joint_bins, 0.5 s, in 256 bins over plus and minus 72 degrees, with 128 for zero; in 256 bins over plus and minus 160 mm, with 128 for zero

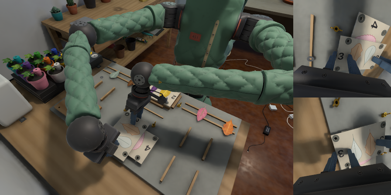R joints 97 31 -96 74 107 -99 -37, 900 -170 45, -26 2 -96, -95 15 26, 34. L joints 101 16 -98 101 83 -79 -13, 750 -147 44, 27 -6 -96, 95 -15 28, 34. Torso joints 456. Camera 1068 39 598, -60 -26 -75, -40 92 0

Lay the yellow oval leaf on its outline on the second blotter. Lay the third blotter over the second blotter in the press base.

134 135 130 138 137 128 150 77 134 133 132 135 136 126 111 77 127
